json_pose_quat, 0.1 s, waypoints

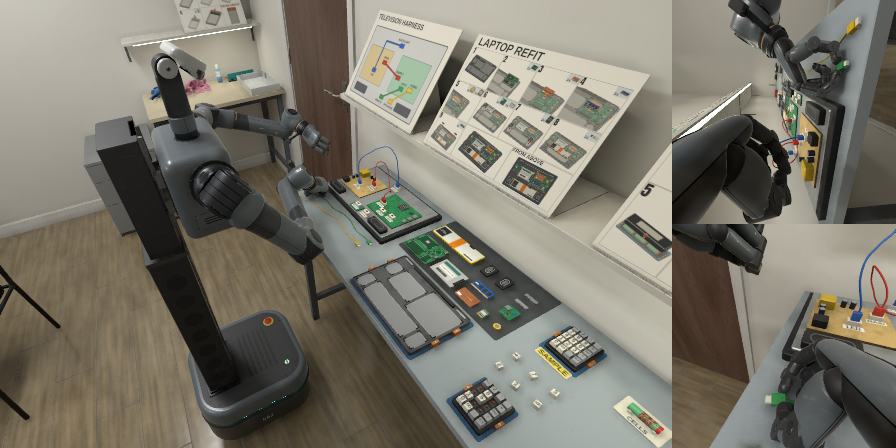R 471 196 4, -9 50 -86, 100 1 -10, 2, tips 17 32 108, 25 57 109, 6 44 75, -13 40 66. L 603 297 114, 70 -32 -64, 26 95 -19, 0, tips 15 -42 108, 24 -50 109, 6 -43 72, -13 -41 64. Base. Camera -11 -1042 877, 33 71 -62, 89 -46 -6
{"right": {"position": [0.471, 0.196, 0.004], "rotation": [0.218, -0.686, -0.678, -0.150], "gripper": 0.002, "thumb": [0.017, 0.032, 0.108], "index": [0.025, 0.057, 0.109], "middle": [0.006, 0.044, 0.075], "ring": [-0.013, 0.040, 0.066]}, "left": {"position": [0.603, 0.297, 0.114], "rotation": [0.403, 0.080, 0.901, -0.140], "gripper": 0.000, "thumb": [0.015, -0.042, 0.108], "index": [0.024, -0.050, 0.109], "middle": [0.006, -0.043, 0.072], "ring": [-0.013, -0.041, 0.064]}, "base": [0.000, 0.000, 0.000]}

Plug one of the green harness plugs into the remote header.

{"right": {"position": [0.472, 0.195, 0.030], "rotation": [0.171, -0.660, -0.717, -0.149], "gripper": 0.001, "thumb": [0.020, 0.054, 0.095], "index": [0.023, 0.037, 0.095], "middle": [0.006, 0.044, 0.072], "ring": [-0.013, 0.040, 0.063]}, "left": {"thumb": [0.018, -0.051, 0.103], "index": [0.023, -0.042, 0.104], "middle": [0.006, -0.044, 0.069], "ring": [-0.013, -0.041, 0.062]}}
